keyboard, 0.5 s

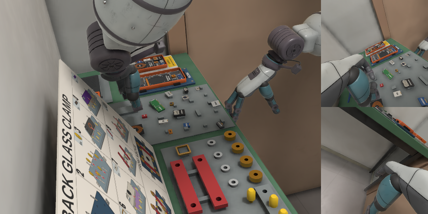R 227 730 1050, 9 100 2, -99 9 -4, 119, tips 21 -14 152, 30 130 154, 6 130 154. L -121 511 823, 12 99 3, 27 0 -96, 2, tips 24 -42 133, 27 -74 135, 9 -54 93. Base. Camera 1407, -6 54 84, 99 11 0

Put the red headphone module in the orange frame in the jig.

L> d8 f22 w3
